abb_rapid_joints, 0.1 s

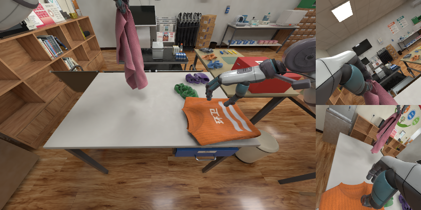R joints 61 67 -15 126 95 -75 -15, 571 -271 1036, 5 8 -100, 50 86 9, 52, tips 21 22 153, 29 94 154, 6 95 155. L joints 127 50 -65 117 48 -74 57, 778 129 1335, 56 -10 -82, -81 14 -57, 1, tips 18 -45 153, 29 -66 156, 6 -67 154. Torso joints 403. Base. Head 0 46. Camera 227 0 1356, 70 0 -72, 0 -100 0
T_ROB_R: MoveAbsJ [61.0,67.4,-14.9,126.1,95.3,-74.8,-14.9], vmax, fine, tool0;
T_ROB_R: g_MoveTo 52.4;
T_ROB_R: Set_thumb [21.4,21.6,153.1];
T_ROB_R: Set_index [29.4,94.3,154.1];
T_ROB_R: Set_middle [5.7,94.5,154.6];
T_ROB_L: MoveAbsJ [126.8,49.7,-65.3,116.6,48.0,-74.0,56.8], vmax, fine, tool0;
T_ROB_L: g_MoveTo 1.1;
T_ROB_L: Set_thumb [18.1,-44.9,153.5];
T_ROB_L: Set_index [29.1,-65.8,155.8];
T_ROB_L: Set_middle [6.3,-67.0,153.9];
Set_torso [403.4];
Set_base [0.0,0.0,0.0];
Set_head [0.0,45.8];

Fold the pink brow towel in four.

T_ROB_R: MoveAbsJ [61.5,67.0,-15.2,125.8,95.4,-75.1,-15.4], vmax, fine, tool0;
T_ROB_R: Set_thumb [21.3,21.3,153.1];
T_ROB_R: Set_index [29.5,94.5,154.3];
T_ROB_R: Set_middle [5.7,94.9,154.2];
T_ROB_L: MoveAbsJ [126.5,48.7,-65.3,113.7,49.0,-72.8,54.9], vmax, fine, tool0;
T_ROB_L: g_MoveTo 0.0;
T_ROB_L: Set_thumb [24.5,-75.3,141.4];
T_ROB_L: Set_index [28.6,-42.0,145.7];
T_ROB_L: Set_middle [6.7,-59.8,150.2];
Set_base [0.0,-0.1,0.0];
